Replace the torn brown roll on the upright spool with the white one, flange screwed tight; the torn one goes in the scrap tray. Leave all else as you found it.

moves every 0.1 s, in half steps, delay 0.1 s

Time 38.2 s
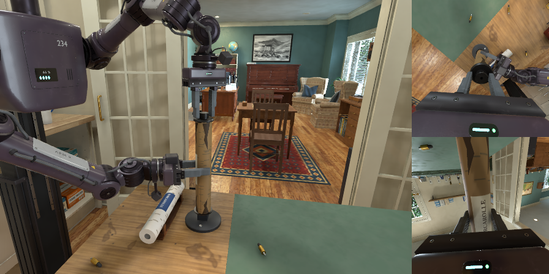C516 R503570412598500518482499598046e396526351 L500532411500600500408500460038e446450468

L497498503500608500500e500508492
L497500503500584500500
L497500503499540501500
hold
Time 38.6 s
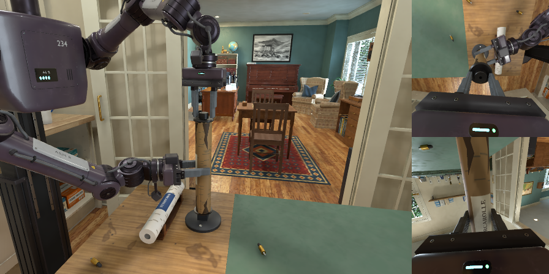C516 R503570412598500518482499598046e396526351 L500532411500600500406500535038e446450468

hold
hold
L496500501500498500462
hold
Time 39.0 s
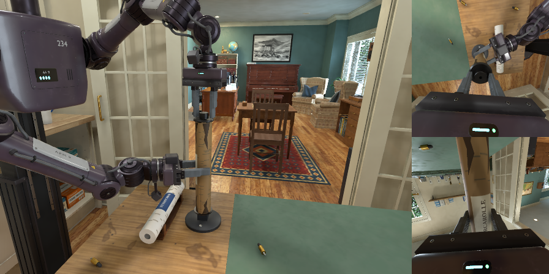C516 R503570412598500518482499598046e396526351 L500531411499600500408500539038e446450468

hold
hold
hold
hold
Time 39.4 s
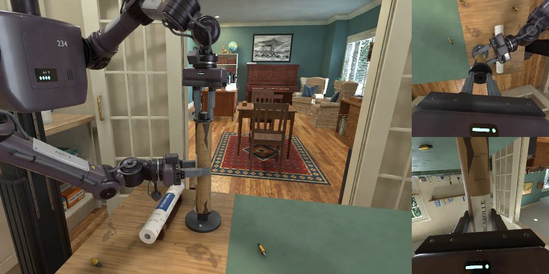C516 R503570412598500518482499598046e396526351 L500532411499600500408500538026e446450468

L497498503501476499500
L497498503501432499500
L497498503500400500500
L496498504500392500500
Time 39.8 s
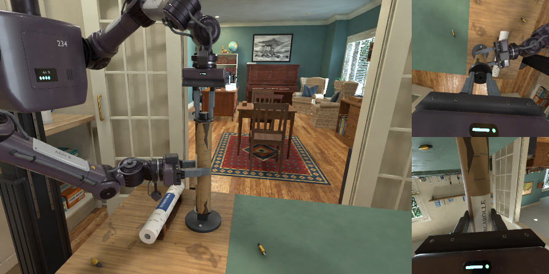C516 R503570412598500518482499598046e396526351 L500532411500600500400500504026e447451468

L496498504500392500500e504516493
L496498504500392500500e500506492
L496498504501392499500e499506490
L497498503501392499500e497506489
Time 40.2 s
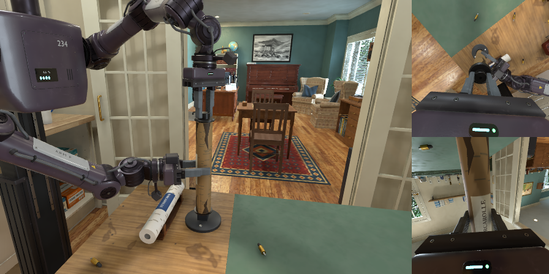C516 R503570412598500518482499598046e396526351 L499532411500600500430499429026e448454468

L497498503501392499500e496506490
L497498503501392499500e497508489
L497498506501390499500e499508490
L497498506501390499500e497506489
